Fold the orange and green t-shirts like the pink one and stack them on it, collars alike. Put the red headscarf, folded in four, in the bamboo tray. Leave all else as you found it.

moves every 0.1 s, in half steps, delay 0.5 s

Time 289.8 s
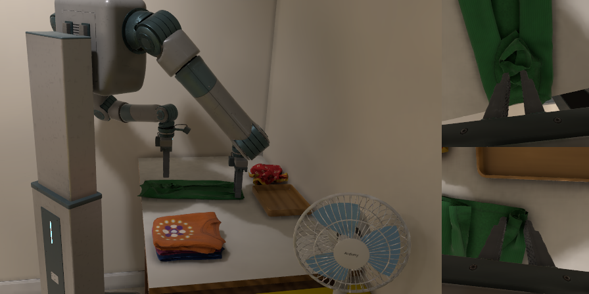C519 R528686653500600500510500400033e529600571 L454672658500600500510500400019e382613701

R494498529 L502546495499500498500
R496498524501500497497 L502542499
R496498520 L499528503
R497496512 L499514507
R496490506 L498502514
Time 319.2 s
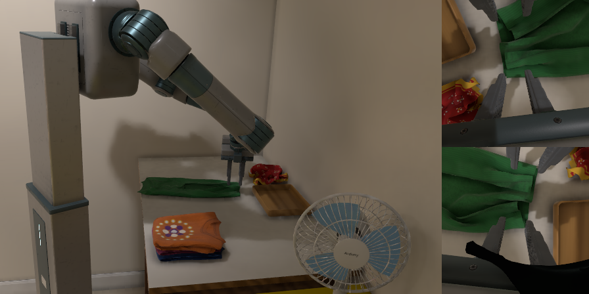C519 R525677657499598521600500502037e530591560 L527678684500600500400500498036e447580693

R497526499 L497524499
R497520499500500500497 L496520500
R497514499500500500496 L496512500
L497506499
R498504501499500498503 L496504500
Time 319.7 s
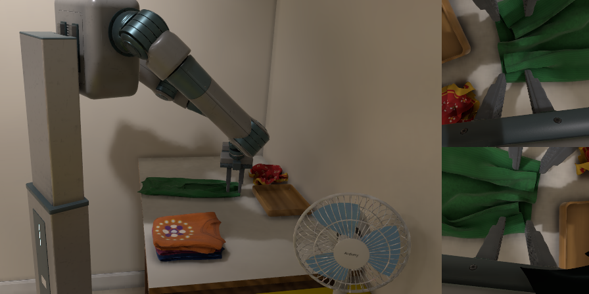C519 R525685657499598521600500502037e527594561 L527685684500600500400500498036e449582687

hold
R498504501500500500500
hold
hold
hold
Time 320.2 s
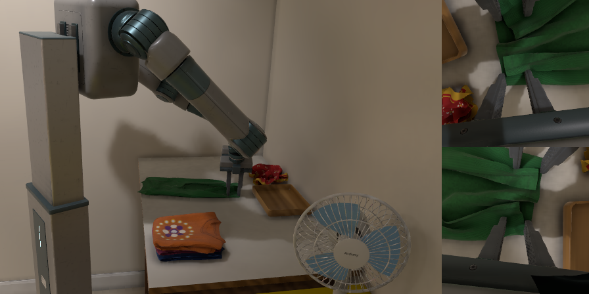C519 R525688657499598521600500502036e526595562 L527688684500600500400500498036e450583684

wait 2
R496502500
R493502499500500500497 L491504500500500500497
R491502500 L489504501
R491502500500500500494 L487504500500500500490
R489502501 L487504500500500500494
R488502499499500498496 L487504500500500500497
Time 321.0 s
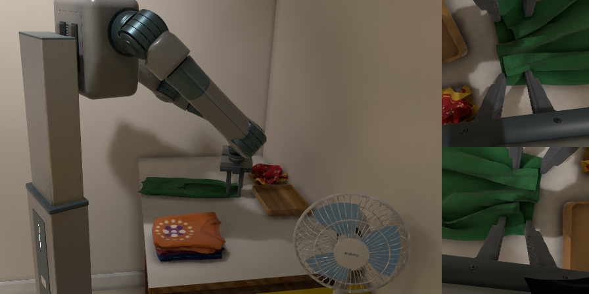C519 R525688657499598521600500502036e526595562 L527688684500600500400500498036e450583684

L487504500
R490502498500500500494 L487504500498500501490
R491502500500500500500 L487502500498500501490
R491502500500500500496 L487502501498500501490
R489502501 L487502501500500500492
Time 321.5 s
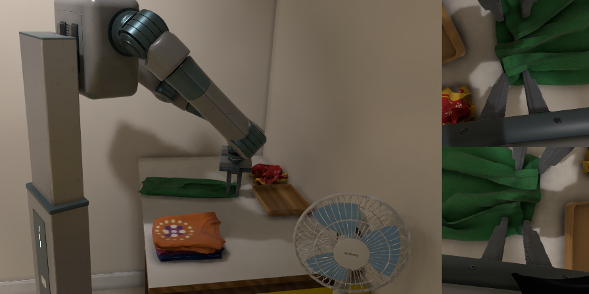C519 R524687657499598521600500502024e526596562 L526688684500600501400500498027e449584686

R488502499 L487502501
Le503496501
R493502499
L494502501
R496502500500500500496 L494502501500500500497
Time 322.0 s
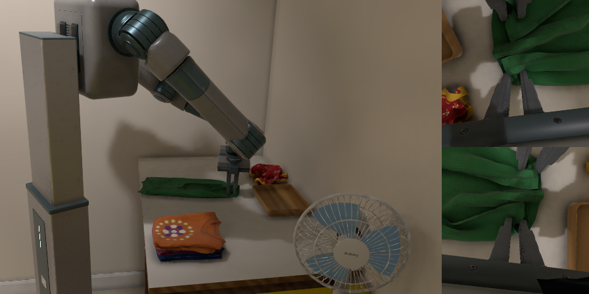C519 R522688657500598521600500502014e525596562 L525688684500600500400500498013e447584688

hold
hold
R497502499
R497502499500500500495 L496502500500498500495
R497502499500500500495 L496502500500498500495
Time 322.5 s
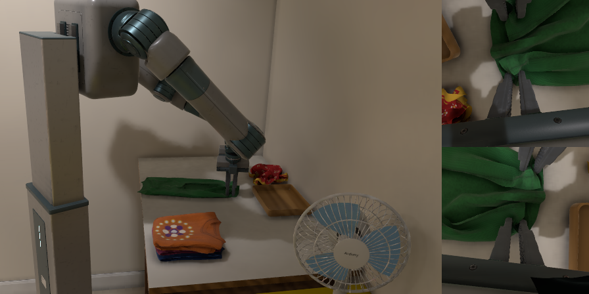C519 R522687657500598521600500502011e525596562 L524688684500600500400500499010e447584689

hold
hold
hold
L496502500500500500490
hold
hold
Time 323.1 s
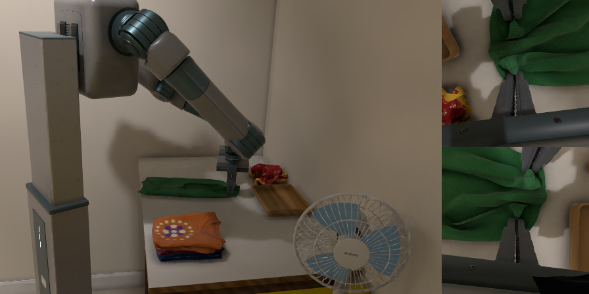C519 R522687657500598521600500502004e525596561 L524688684500600500400500498004e446584689

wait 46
R495492498499500498500 L494492501
R490480498 L489480501501500497500
R487468500500500496500e511490499 L485468500500500496500
R485460500500500496500 L482460499500500496500
R482456499499500494500 L480456500499500494500
R481456498499502494500 L480454500
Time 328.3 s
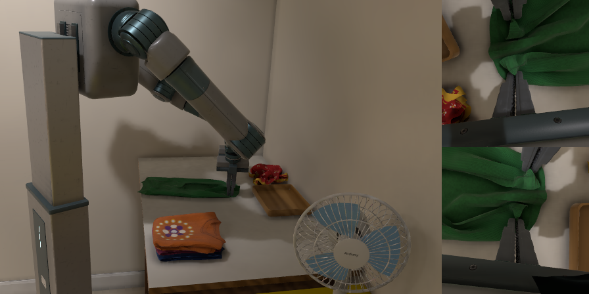C519 R521687657500598521600500502003e525596561 L524688684500600500400500498003e446584690

R479454497499502494500 L477454502499500494500
R475452494499502494500 L476452500
R473450493499500494500 L472450502499500494500
R470450492499500494500 L470448502499500494500
R467450491499500494500 L465448505499500494500
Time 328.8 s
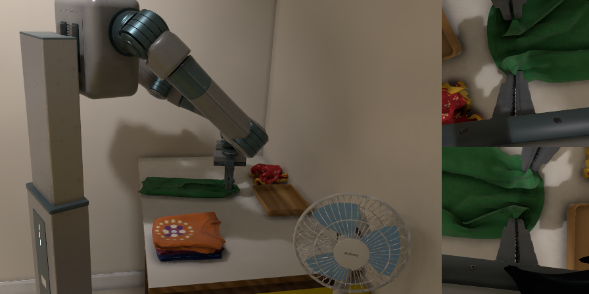C519 R519680657503598521600496502003e527594560 L521680684504600501400504498003e439583700

R463448491501500493500 L462448504499500494500
R460448490 L460450503
R456450489500500496500 L457450502499500494500
R453452488499500494500 L452452502e458480543
R451454489499502494500 L449454503499502494500
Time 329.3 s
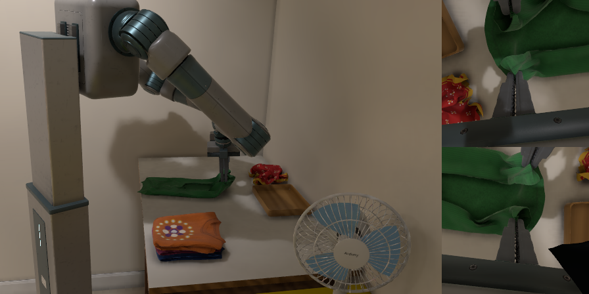C519 R513669655508597521600491501003e528593559 L515670685509600501400509498003e431580711

R447456489499502494500 L446456503
R444460488e495502522 L443460504498500496500
R442464489500500496500 L442462502498500496500
R440466490 L439468501
R438472493498500496500 L438472500501500497500
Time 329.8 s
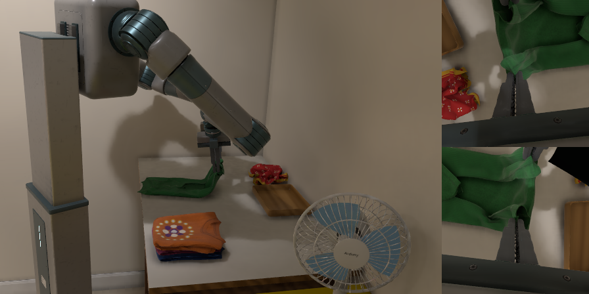C519 R504658653513597522599487500003e528593560 L506659686514599501401514498003e420577721

R436476494 L436476499
R435482497499500498500 L433482498
R437486498 L436486499500500500500
R455492498 L455492498
hold
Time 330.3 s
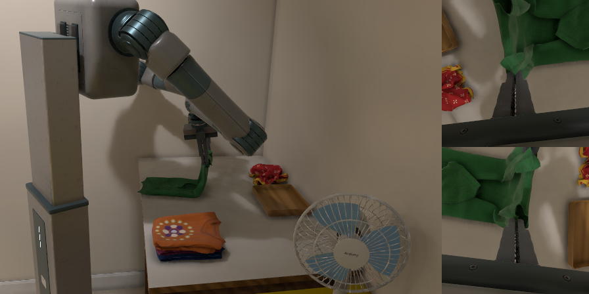C519 R491650651516596522599484500003e525595565 L493651686517599500401517498003e409574728

L495498498
hold
hold
hold
hold
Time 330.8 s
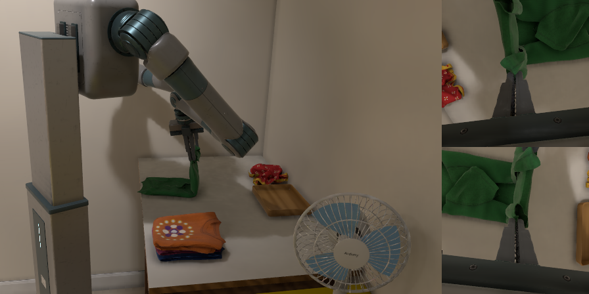C519 R480648651517596521599483500003e520599571 L482648686517598501402518498003e399573732

R497498497 L498498496
R498498496
hold
hold
hold
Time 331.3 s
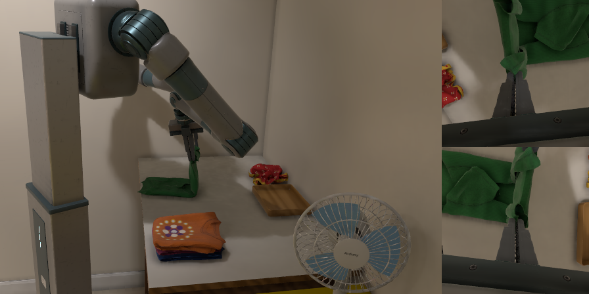C519 R480648651517596521599483500003e520599571 L482649686517599501401517498003e400573732

hold
L499496498
Le491520491
Le484542479
Le477558469
Le477562464
Le480562461
Le481562458
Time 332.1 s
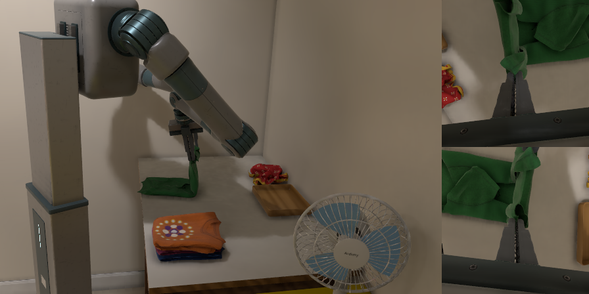C519 R480648651517596521599483500003e520599571 L482648686517598500402517498003e399574731

Le485556458
L499500498
hold
hold
hold
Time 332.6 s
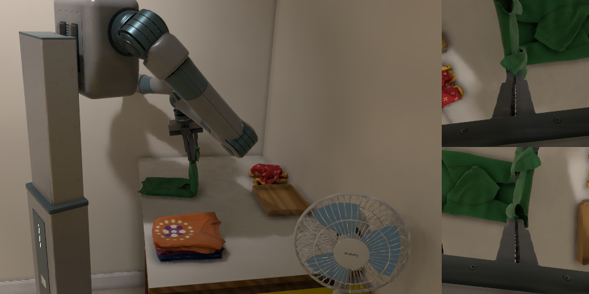C519 R480648650517596521599483500003e520599571 L482648686517599500401517498003e395587724

R477500497 L477498497
R455502498 L457500498
R436504499 L437504498
R434508499 L433508498
R435512497499500503500 L433514498499500503500
R439518497 L437518498
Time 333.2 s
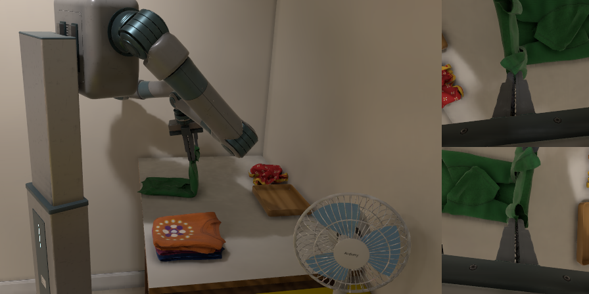C519 R480648651517596521599483500003e520599571 L482648686517599501401517498003e393591720

R442522498500500504500 L442524498500500504500
R444526497500500504500 L446526496500500504500
R446530496500500504500e470518507 L446530496501500506500
R447534495501500506500e473516503 L448532497501500506500
R450536496501498506500 L451536498501500506500
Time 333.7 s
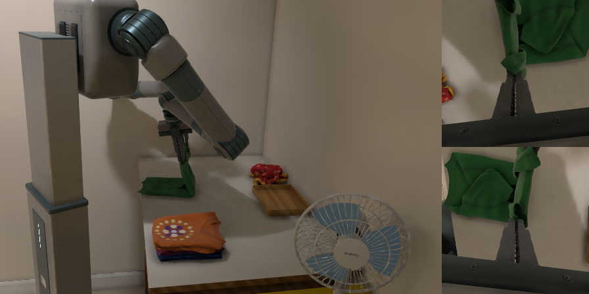C519 R467650650516596521599484500003e512604576 L469650686517599500401517498003e381591723

R454538497501498506500 L454538497501500506500
R459540497501500506500 L457540498499500507500
R462540498501500506500 L461540496499500507500
R465540496501500506500 L466540498501500506500
R468540497501498506500 L468542497501500506500
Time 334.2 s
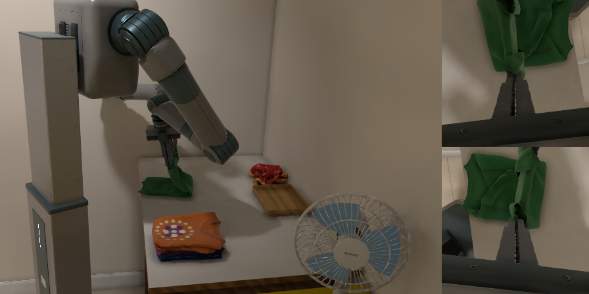C519 R457656650513597521599487500003e506608577 L458656686513599500401513498003e373591723

R472540497501498506500 L472540497501500506500
R474540496499498507500 L474540496501500506500
R479540497499500507500 L477538497501500506500
R480538496501500506500 L479538497
R483536497501500506500 L484534499500500504500
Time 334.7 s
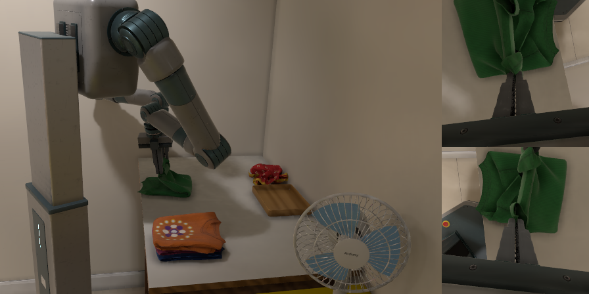C519 R447666650508597521600492501003e499613575 L448666686508600500400508498003e366593721

R485534496501500506500 L486532498500500504500
R488530499 L488530497500500504500
R490526498502500504500 L488528497500500504500
R492516497
L497506499501500502500
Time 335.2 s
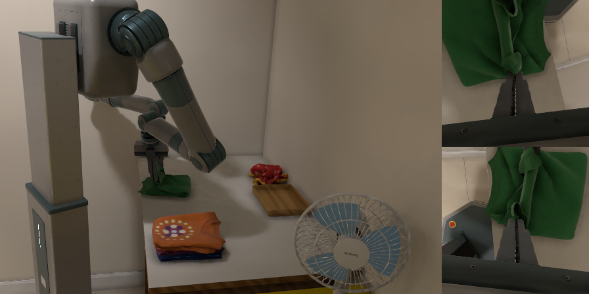C519 R442675650503598520600496501003e495615573 L443675685504600500400504498003e364594719

R498502496501500502500
R501500497
hold
hold
hold
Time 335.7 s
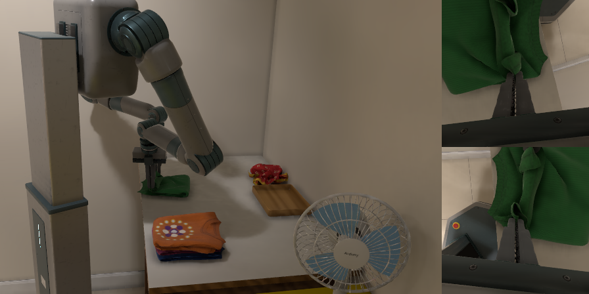C519 R439681650500598521600499501003e494616571 L441681685501600499400501498003e364596718

hold
R501498497 L501500497
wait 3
R508486499e514492507 L510486498
R519474498 L519474498
R525468497 L526468499
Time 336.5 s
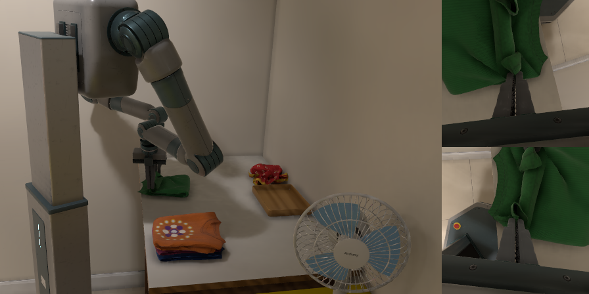C519 R439681650500598521600500501003e494616571 L441681686501600500400501498003e364596718

R523472496 L526472499
R516480497 L520478500
R510488498 L513486499
R505500498 L505498498
R501510497 L501510497
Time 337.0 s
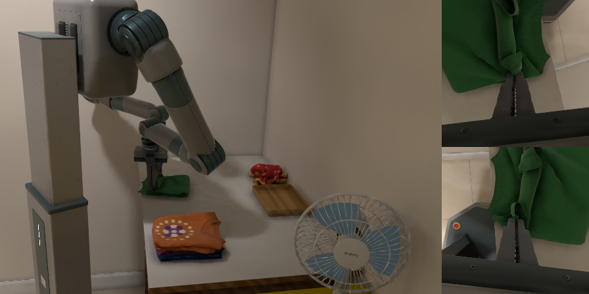C519 R441678650500598521600500501003e496615571 L443679686501600500400501498003e366596718

R497520497 L497520497
R495526498 L495526498
R494526496 L495526498
R494522496500500500505 L495522498500500500510
R495512498 L497512497500500500505
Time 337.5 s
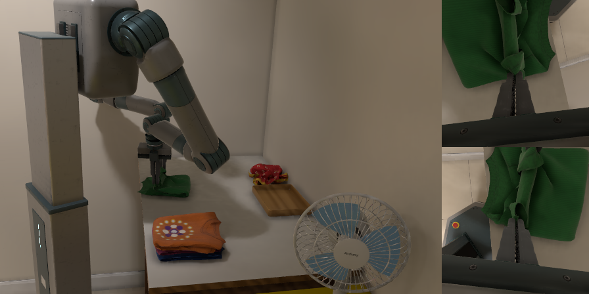C519 R444676650500598521600500501003e499614571 L447676686500600500400500498003e369596719

R495504498500500500507 L497504497
R497498499 L497498497502500499506
R497496497500500500506 L495496498502500499512
R495496498
R495496498502500499507 L495494498500500500507
